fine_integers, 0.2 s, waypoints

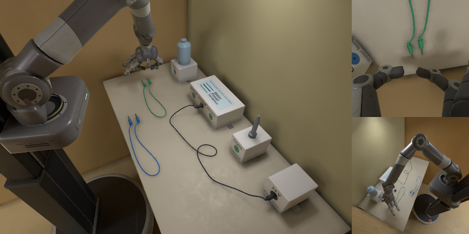R 375 521 98, -6 29 -96, -100 -5 5, 25, tips 0 -25 157, 30 125 157, 0 23 160, -30 124 157. Base. Camera 441 -551 816, 5 69 -72, 99 -11 -3
37459,52128,9826,-21323,20428,3664,2452,0,-2517,15746,3034,12476,15695,0,2265,16014,-3034,12430,15706,0,0,0

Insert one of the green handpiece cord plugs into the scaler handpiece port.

37460,52148,9505,-21515,20256,3686,2470,0,-2551,15802,3034,12397,15771,0,2256,16022,-3034,12415,15726,1,0,4
